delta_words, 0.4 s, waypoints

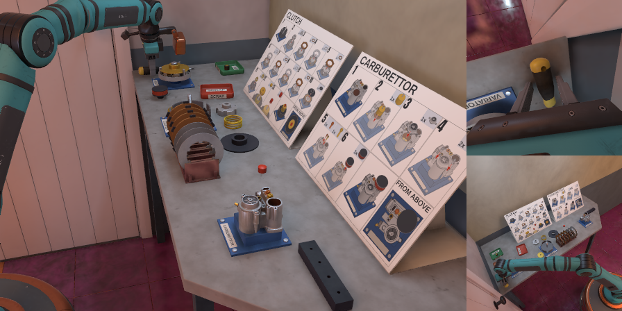R -304 559 1613, -6 97 21, -26 -22 94, 46. Camera 581, 0 50 87, 100 0 0

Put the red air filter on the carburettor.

R right 3 up 58 near 11 tipright 2 open 5
